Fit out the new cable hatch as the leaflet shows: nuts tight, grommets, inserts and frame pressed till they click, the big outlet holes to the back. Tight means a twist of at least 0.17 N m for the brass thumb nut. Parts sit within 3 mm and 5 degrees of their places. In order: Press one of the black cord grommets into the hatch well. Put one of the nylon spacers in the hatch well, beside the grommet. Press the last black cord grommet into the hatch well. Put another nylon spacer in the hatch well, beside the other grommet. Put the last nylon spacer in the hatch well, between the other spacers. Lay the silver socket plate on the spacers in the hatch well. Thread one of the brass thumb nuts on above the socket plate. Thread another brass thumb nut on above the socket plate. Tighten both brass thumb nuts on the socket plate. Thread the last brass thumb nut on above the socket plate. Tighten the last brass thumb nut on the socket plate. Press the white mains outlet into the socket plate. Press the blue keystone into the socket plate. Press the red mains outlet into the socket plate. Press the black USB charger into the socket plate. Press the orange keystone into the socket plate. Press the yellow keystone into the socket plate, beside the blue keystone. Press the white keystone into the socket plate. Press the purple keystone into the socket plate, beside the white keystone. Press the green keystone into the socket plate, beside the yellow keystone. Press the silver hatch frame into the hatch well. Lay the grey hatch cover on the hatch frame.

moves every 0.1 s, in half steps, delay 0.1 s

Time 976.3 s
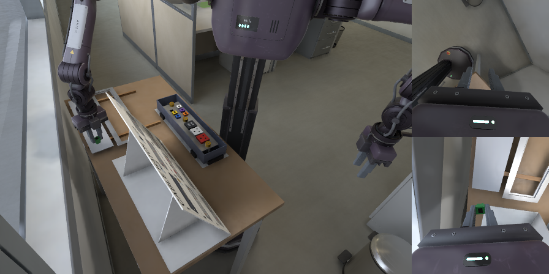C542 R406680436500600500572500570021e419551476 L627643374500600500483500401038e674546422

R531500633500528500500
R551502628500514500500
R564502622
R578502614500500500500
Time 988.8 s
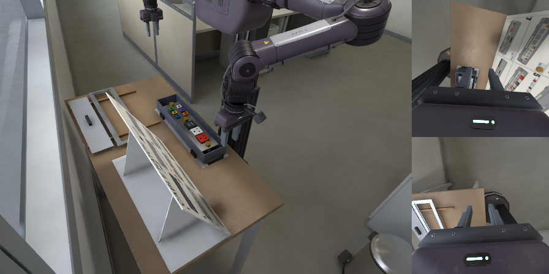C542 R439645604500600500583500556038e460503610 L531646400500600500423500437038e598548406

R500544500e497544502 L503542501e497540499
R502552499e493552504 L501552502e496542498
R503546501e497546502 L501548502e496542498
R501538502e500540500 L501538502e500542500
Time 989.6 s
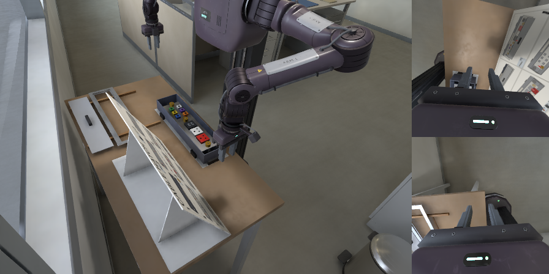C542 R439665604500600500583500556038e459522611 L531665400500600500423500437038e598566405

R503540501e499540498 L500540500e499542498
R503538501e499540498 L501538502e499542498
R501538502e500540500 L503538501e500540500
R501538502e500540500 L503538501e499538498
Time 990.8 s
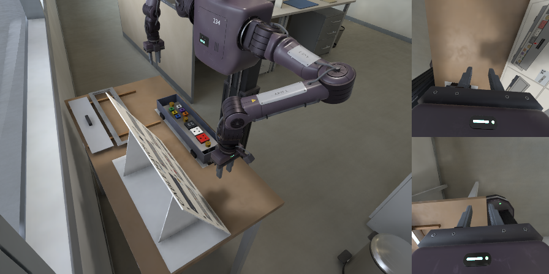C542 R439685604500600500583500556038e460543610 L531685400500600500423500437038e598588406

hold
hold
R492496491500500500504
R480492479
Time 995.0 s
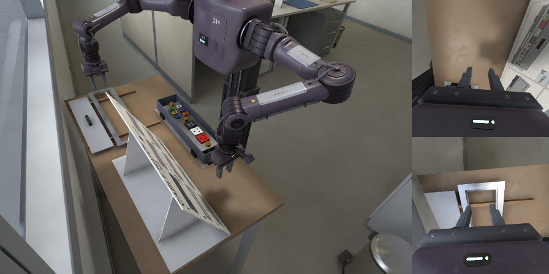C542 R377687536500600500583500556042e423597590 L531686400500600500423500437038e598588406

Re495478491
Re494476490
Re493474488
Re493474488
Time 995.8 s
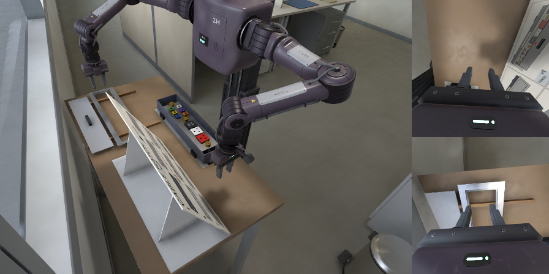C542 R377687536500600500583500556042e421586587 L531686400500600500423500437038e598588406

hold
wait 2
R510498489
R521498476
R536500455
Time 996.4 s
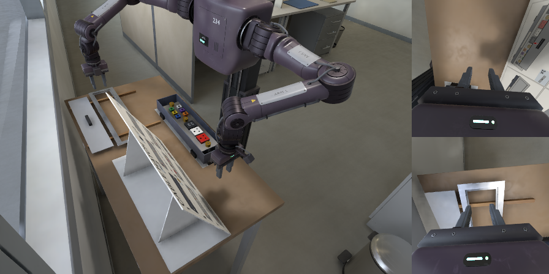C542 R378687535500600500583500556042e421586587 L531686400500600500423500437038e598588406

R550500432
R566498409501500502500
R577498395e480496432
R572506403 Le496500498
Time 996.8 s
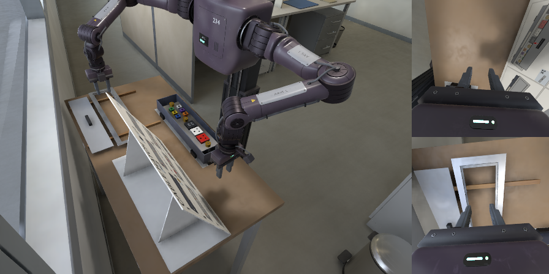C542 R388687521500600500583500556042e419587581 L531686400500600500423500437038e598588406

R559514420
R542532446
R526546466
R512558486e497520460
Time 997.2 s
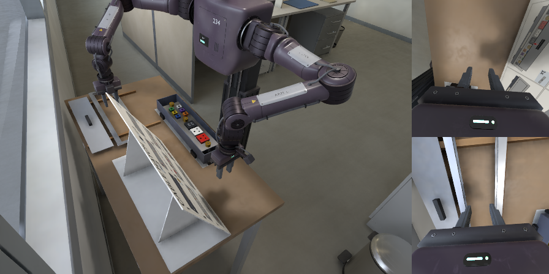C542 R401691502499600500583500556042e416589567 L531686400500600500423500437038e599588406

R503556498500500500500e500520472
R499540503
R500526504
R501510502
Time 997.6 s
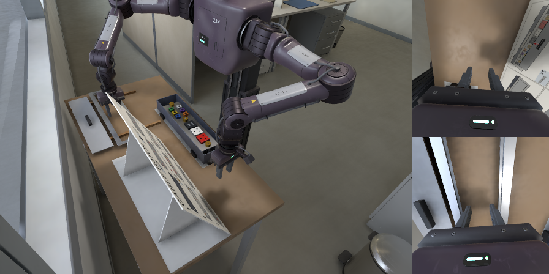C542 R403703500500600501583500556042e416594562 L531686400500600500423500437038e598588406

hold
hold
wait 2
R500498504
hold
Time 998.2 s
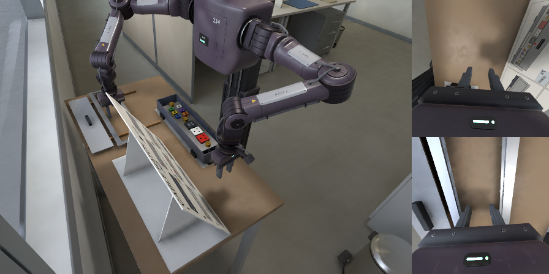C542 R403704500500600501583500556042e416595561 L531686400500600500423500437038e598588406

hold
hold
R501498502500500500526
hold
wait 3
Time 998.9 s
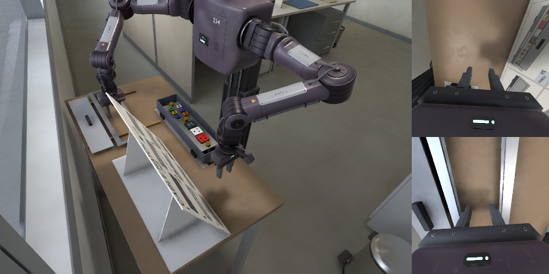C542 R403704501500600501583500556046e416594562 L531686400500600500423500437038e598588406

hold
hold
hold
R501490502
R501474502
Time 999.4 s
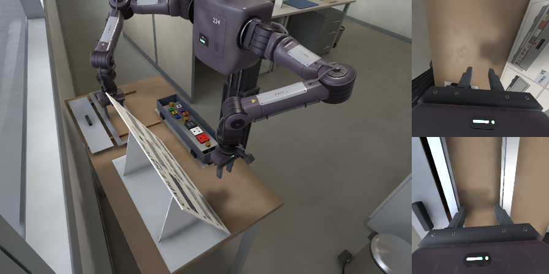C542 R403704501500600501583500556065e416594562 L531686400500600500423500437038e598588406

R507446508
R518418517
R533416531
R551438546
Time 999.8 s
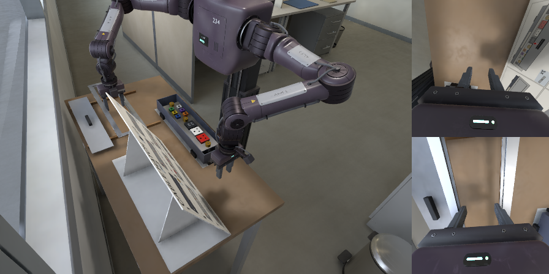C542 R405691503499600500583500556065e416590567 L531686400500600500423500437038e599588406

R567464558e514486562
R579484565e517494567
R593496561e518504557
R603500547e513506537
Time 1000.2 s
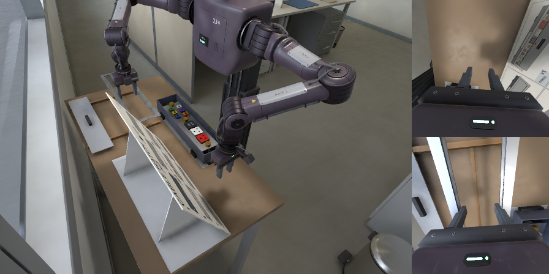C542 R421684516499600500583500556065e419587582 L531686400500600500423500437038e599588406

R608500521e500506500
R610498492e485504460 Le492492495
R605500465
R597500444499498498500e472508388
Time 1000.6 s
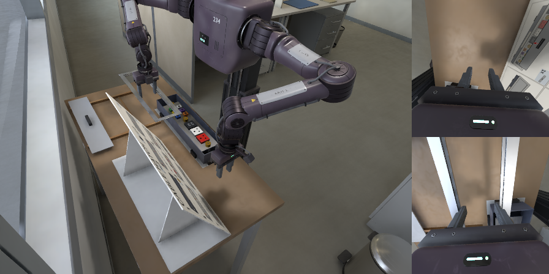C542 R445684518499600501583500556065e419588582 L531686400500600500423500437038e598587406

R594498434e483508370
R591496431e495492351
R591496431e511486348
R590498429e528488352
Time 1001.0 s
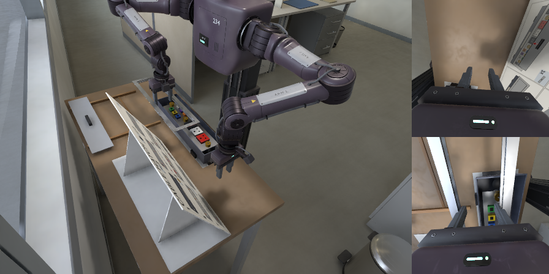C542 R465684503500600500583500556065e416589554 L531686400500600500423500437038e599588406

R589496430e542488365
R586498434e552496380
R577498442e552508404
R566496451e550492423
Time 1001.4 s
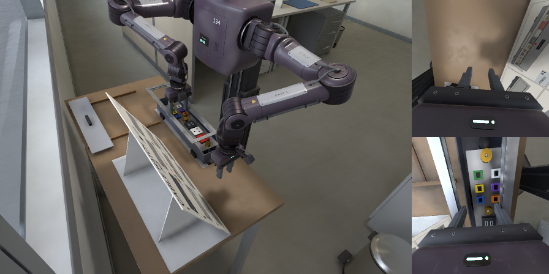C542 R486684486500600501583500556065e427587518 L531686400500600500423500437038e599588406

R548498467e541480445
R529502478e525490468
R515506491e514502485 Le496496498
R503510498
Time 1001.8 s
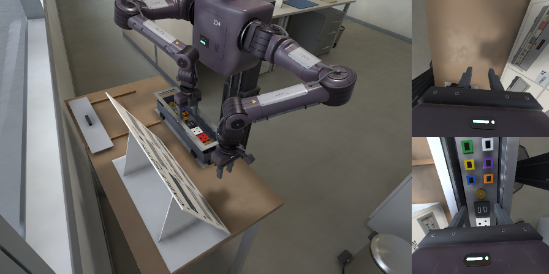C542 R494685480500600500583500556065e434585509 L531686400500600500423500437038e599589406

R499514503
R501514502
R501506502
hold
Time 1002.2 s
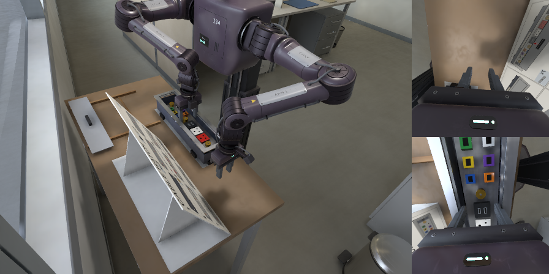C542 R494688480500600500583500556065e434587509 L531686400500600500423500437038e598588406

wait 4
R501498502
hold
hold
hold
R499500505498500508500
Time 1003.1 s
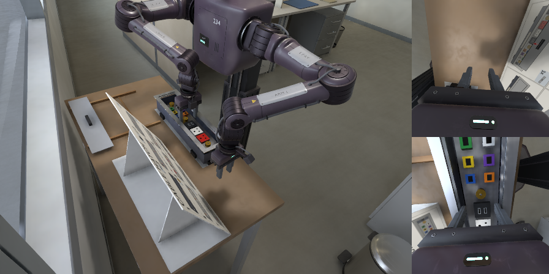C542 R494688480500600500583500556065e434587509 L531686400500600500423500437038e598588406

R495502508498502515500
R499508505500502512500
R501512502500500504500
R510508501
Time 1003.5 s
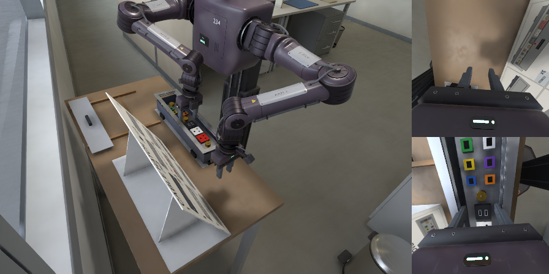C542 R493689480493600500583506555065e438587505 L531686400500600500423500437038e598588406

R514502501
R512500500503500493500
R508502498504500488500
R507504496
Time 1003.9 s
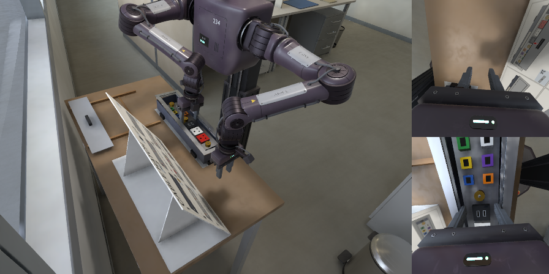C542 R495691480494600501583505556065e439589504 L531686400500600500423500437038e598588406

R504506495499500494500
R504506495497500495500
R503504498495500496500
R502504499
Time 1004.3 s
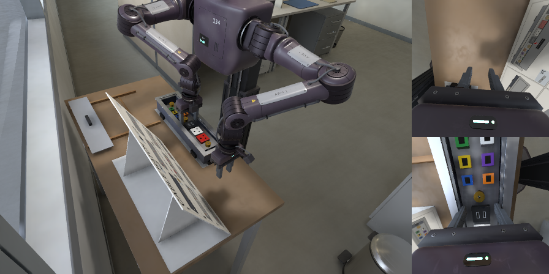C542 R495693480499600502583500556065e436590507 L531686400500600500423500437038e598588406

R502504499
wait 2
R503508501
R503516501
R503522501
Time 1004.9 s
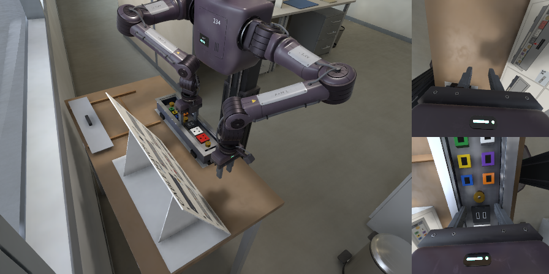C542 R495693480500600501583500556065e436591507 L531686400500600500423500437038e598588406

R503526501
hold
hold
hold
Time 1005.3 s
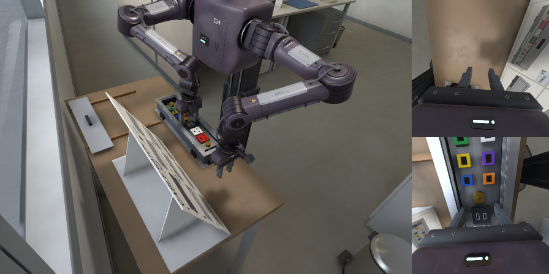C542 R495694480499600500583500556064e436591507 L531686400500600500423500437038e598588406

hold
R501512502
R501508502
R499500503
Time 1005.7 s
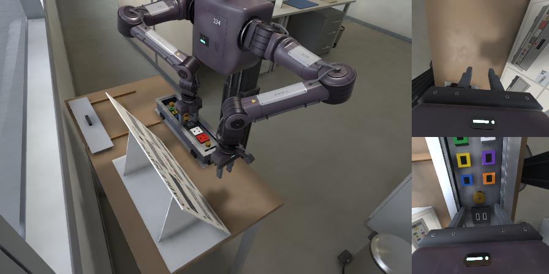C542 R495695480499600500583500556065e436592507 L531686400500600500423500437038e598588406

R500494504
hold
hold
hold
hold
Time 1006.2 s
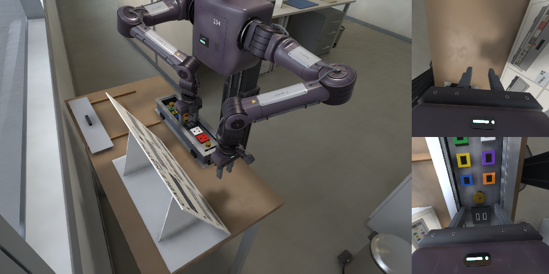C542 R495695480499600500583500556065e436592507 L531686400500600500423500437038e598588406

hold
R500494504500500500490
hold
hold
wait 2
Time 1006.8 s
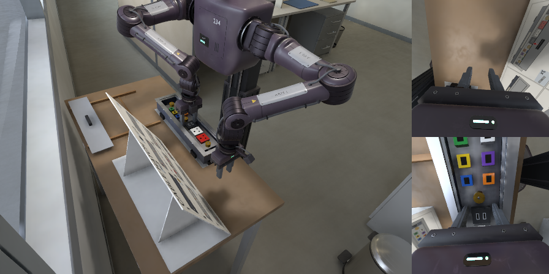C542 R495694480499600500583500556055e436591507 L531686400500600500423500437038e598588406

hold
R500490500
R501474502
R496462505e496472505
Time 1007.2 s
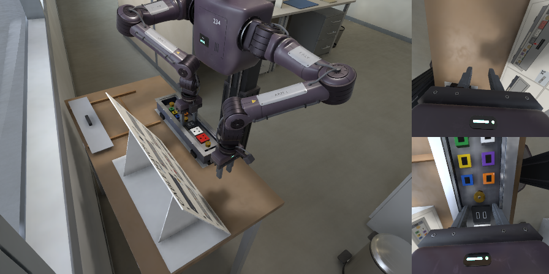C542 R495692480499600500583500556055e435591508 L531686400500600500423500437038e598588406

R486454504e488466514
R467460503e479466527
R442480505
R414494505
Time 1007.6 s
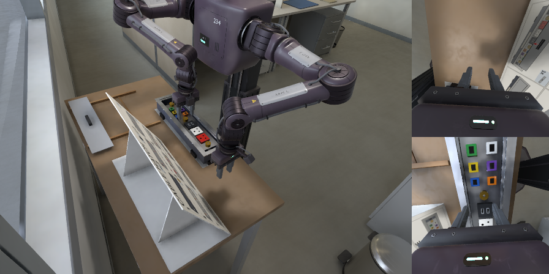C542 R489684480499600500583500556055e433584511 L531686400500600500423500437038e598588406

R388500507
R370500508
R362498508
R358498508e473484579
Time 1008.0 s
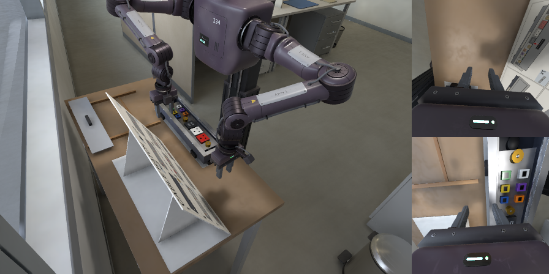C542 R464684481500600500583500556055e422580528 L531686400500600500423500437038e598588406

R357500507e482484567
R359500506e488488554
R358498508e493490539
R357498507
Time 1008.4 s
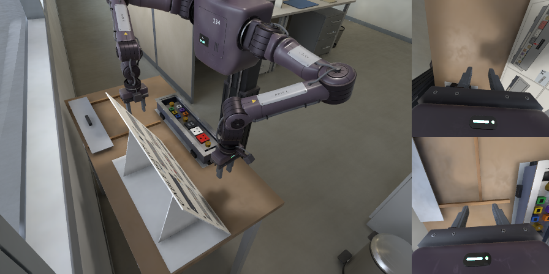C542 R432684482500600500583500556055e418577544 L531686400500600500423500437038e599588406

R358498508
R360502507497500499500
R361506506e499526487
R376516507e499542475
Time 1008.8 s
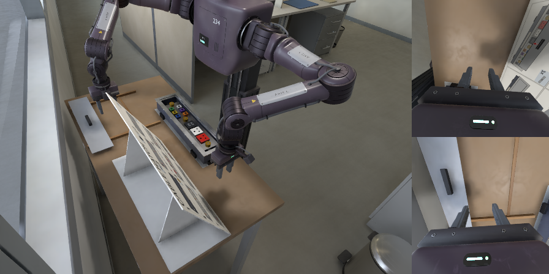C542 R400684483500600499583500556055e417577547 L531686400500600500423500437038e599588406

R399524507e503546463
R427528507e507540461
R455526504
R478516502
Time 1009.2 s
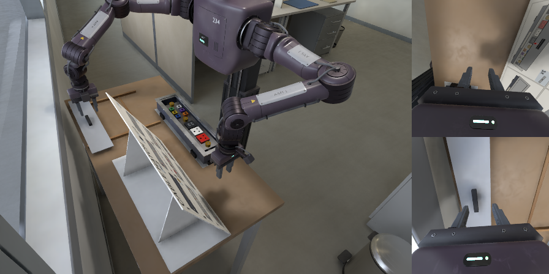C542 R378690485500600499583500556055e418587540 L531686400500600500423500437038e599588406

R494506501
hold
hold
hold
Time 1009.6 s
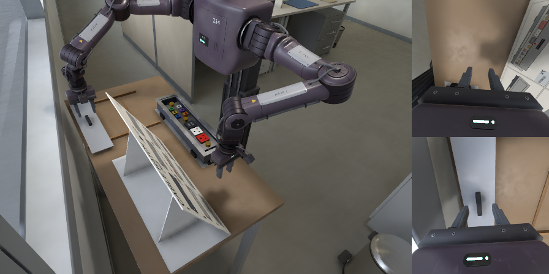C542 R377691485500600499583500556055e418588539 L531686400500600500423500437038e599588406

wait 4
R501498502
R501498502500500500481
R502502499
R501506497500502500500
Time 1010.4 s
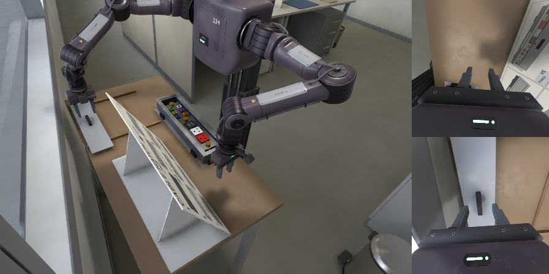C542 R377691484500600499583500556055e418588539 L531686400500600500423500437038e599588406

R501514497
R501524497502500499500
R502530499
R502530499
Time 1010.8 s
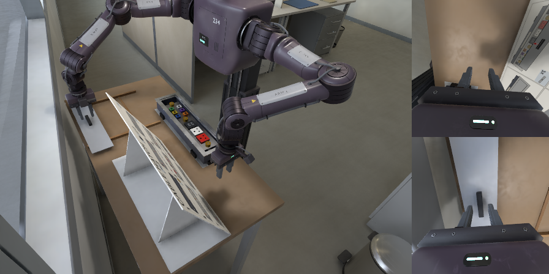C542 R377696483501600500583499555036e419592535 L531686400500600500423500437038e599588406

R500524504
R502516503e505526492
R502506503e504518495
hold
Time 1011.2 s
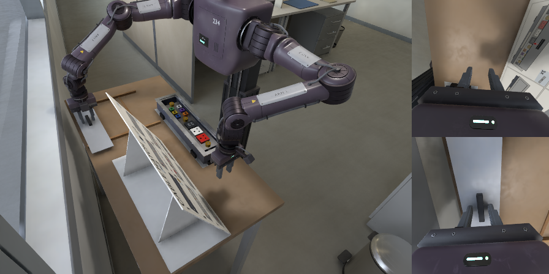C542 R377701483501600500583499555036e420596534 L531686400500600500423500437038e599588406

hold
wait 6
R502498503500500500465
hold
hold
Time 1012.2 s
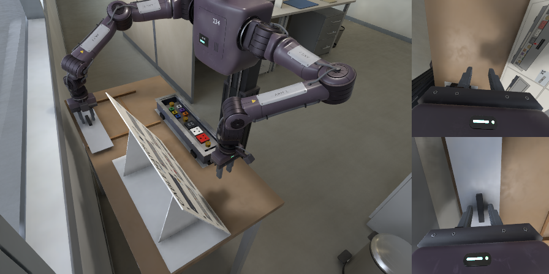C542 R377700483500600500583499555036e420596534 L531686400500600500423500437038e599588406

hold
hold
R502500503
R506490506
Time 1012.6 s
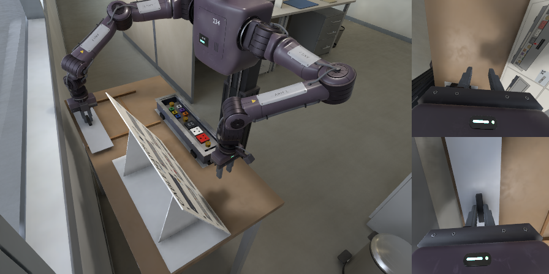C542 R377700483500600500583499555014e420596534 L531686400500600500423500437038e599588406

R514474512
R527446521
R543416537
R560412550
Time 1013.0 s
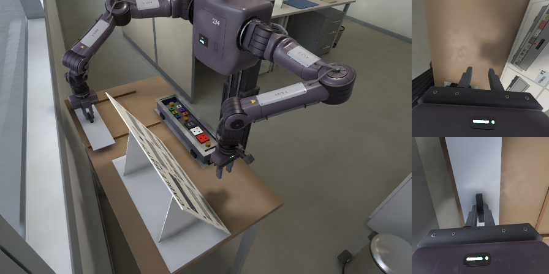C542 R380695485500600501583500555014e418591541 L531686400500600500423500437038e599588406

R577434561
R587462567500500500500e500478589
R591484569e506486583
R592496571e509498574
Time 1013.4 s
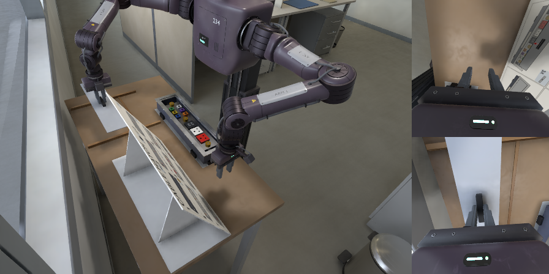C542 R396681497499600500583501555014e416582563 L531686400500600500423500437038e599588406

R592500571e513504572
R592498568e516506565
R594498567e519510566
R599498555e516510546
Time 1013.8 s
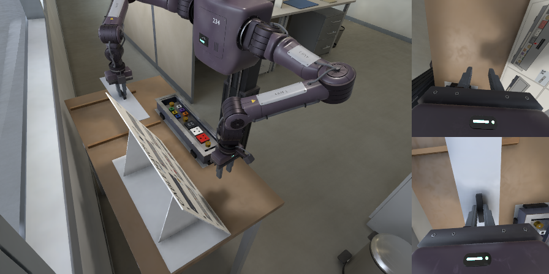C542 R416680512499600500583501555014e419582580 L531686400500600500423500437038e599588406

R604500538e508508521
R608498512e494506487
R610498485e479496442
R605498460
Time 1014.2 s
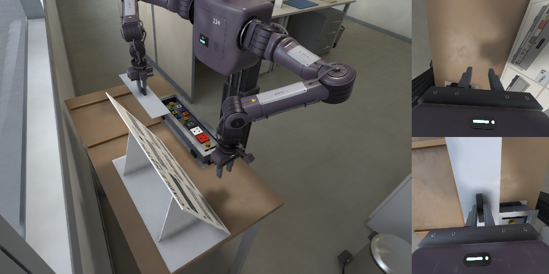C542 R438680520499600500583501555014e421584586 L531685400500600500423500437038e598588406

R596498442
R592498433
R589498430
R589498430e517502357
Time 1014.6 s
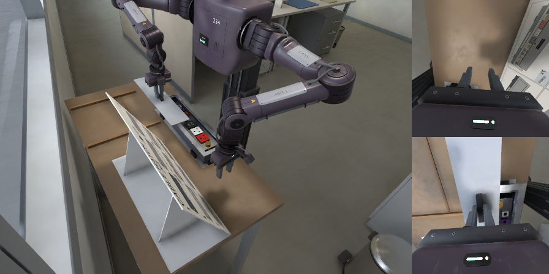C542 R460681509499600501583500555014e416584559 L531686400500600500423500437038e598588406

R590498432e534484356
R587498431498500501500e544488368
R585498432e558486379
R576498440e556482403
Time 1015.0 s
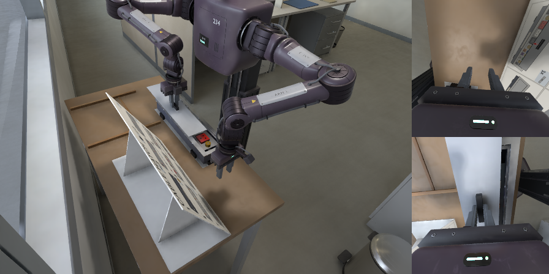C542 R482681491499600501584500555014e426583521 L531686400500600500423500437038e599588406

R561496454e548490432
R543498467e536500455
R527502479e523504472
R514506492
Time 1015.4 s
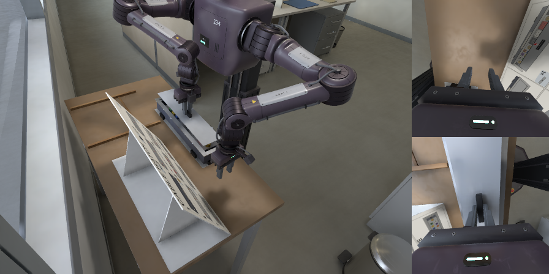C542 R493681481499600501583500555014e434582510 L531686400500600500423500437038e599589406

R504512500
R501512502
R501510502
R501506502
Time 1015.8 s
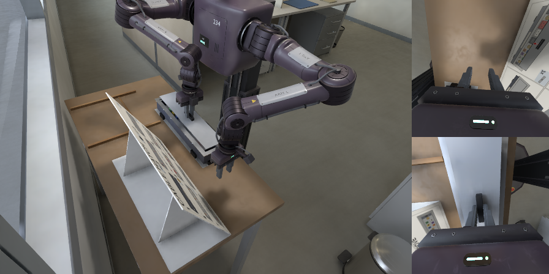C542 R495684480499600500583500555014e436584508 L531686400500600500423500437038e599589406

R500502504
hold
hold
hold
